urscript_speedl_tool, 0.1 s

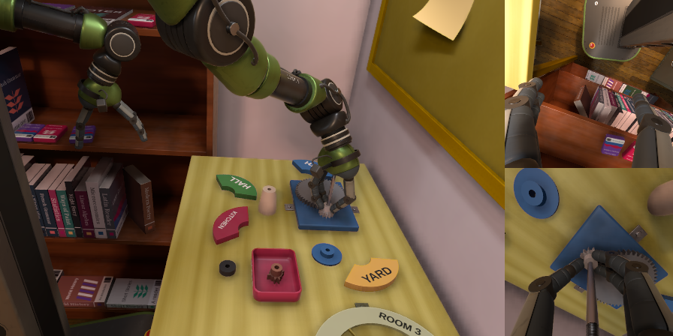R 208 493 683, 0 100 0, -73 0 68, 10, tips 0 -14 145, 12 13 146, -12 13 146. L -311 426 809, 9 100 3, -95 10 -28, 126, tips 0 75 145, 12 -74 147, -12 -74 147. Camera 1339, 4 51 86, 100 -7 0

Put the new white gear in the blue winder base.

speedl(in_tool([-0.006, 0.006, 0.005, 0.00, 0.00, 0.00]), a=5) # right
rq_move(255) # right
set_thumb([0.000, -0.092, 0.034]) # right
set_index([0.000, 0.064, 0.018]) # right
set_middle([0.000, 0.081, 0.025]) # right
speedl(in_tool([0.000, 0.000, 0.000, 0.00, 0.00, 0.00]), a=5) # left
rq_move(0) # left
set_thumb([0.000, 0.000, 0.000]) # left
set_index([0.000, 0.000, 0.000]) # left
set_middle([0.000, 0.000, 0.000]) # left
